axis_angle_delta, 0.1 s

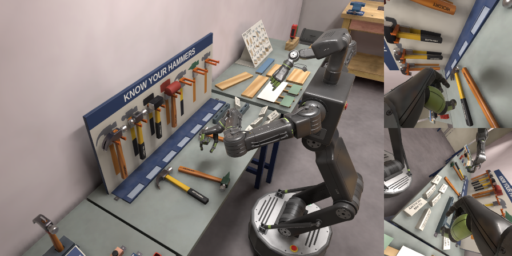R 356 -374 200, 35 0 -94, 0 100 0, 17, tips 15 25 124, 16 69 125, 6 44 75, -10 40 66, -21 39 60. L 466 316 157, -13 63 -77, -97 -24 -3, 20, tips 15 -22 124, 15 -71 126, 6 -44 74, -10 -40 66, -21 -39 59. Base. Camera -79 1291 1186, 43 -66 -62, -85 -53 -2

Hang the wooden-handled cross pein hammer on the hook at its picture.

right position: 0.0 0.0 0.0; rotation: -0.94 -0.33 0.06 0.1; gripper: 1.7; thumb: 0.0 0.0 0.0; index: 0.0 0.0 0.0; middle: 0.0 0.0 0.0; ring: 0.0 0.0 -0.1; little: 0.0 0.0 0.0
left position: -2.0 1.0 -1.2; rotation: -0.38 -0.16 0.91 15.3; gripper: 2.1; thumb: -0.1 0.0 0.0; index: 0.0 0.0 0.0; middle: 0.0 0.0 0.0; ring: 0.0 0.0 -0.1; little: 0.0 0.0 0.0
base: 0.0 0.0 0.0
